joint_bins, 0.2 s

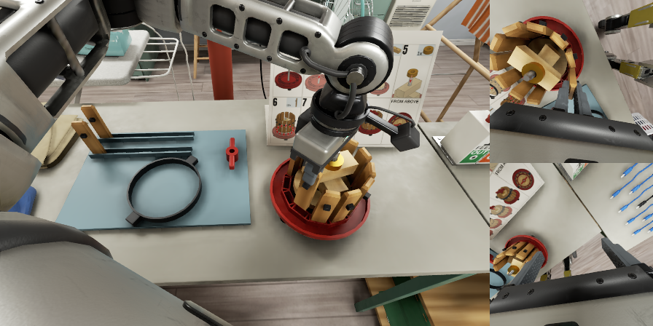R joints 107 35 -102 62 -77 95 -155, 561 -274 300, 0 0 -100, 0 -100 0, 110. L joints 98 21 -101 107 -85 80 -23, 376 30 187, 0 0 -100, -95 30 0, 11. Torso joints 455. Base. Head 26 52. Camera 108 31 522, 56 27 -78, 43 -90 0

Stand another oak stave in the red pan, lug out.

128 129 128 128 128 128 127 255 124 124 125 125 124 125 130 0 128 128 128 128 128 128
